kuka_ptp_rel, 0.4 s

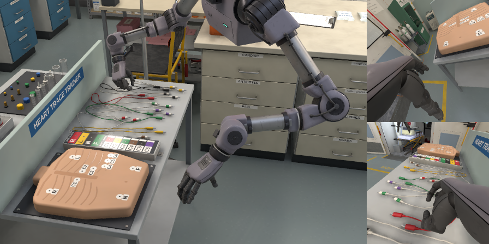R joints -2 45 74 86 -86 -59, 298 -457 67, -43 22 -88, 61 79 -10, 12, tips 15 27 109, 23 65 110, 5 43 74, -11 40 66, -27 37 59. L joints -34 37 124 15 -50 26, 328 383 140, 0 0 -100, -100 0 0, 96, tips 15 12 123, 26 -105 124, 5 -106 125, -16 -106 122, -40 -102 103. Torso joints 616. Base. Camera 736 1254 1044, -32 -77 -56, -92 39 -1

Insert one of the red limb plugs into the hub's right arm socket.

R: PTP_REL {A1 5.87, A2 -3.42, A3 -13.23, A4 -5.50, A5 -2.13, A6 -10.98}
R: GRIP(11.6)
L: PTP_REL {A1 0.00, A2 -0.09, A3 0.01, A4 -0.02, A5 -0.02, A6 -0.07}
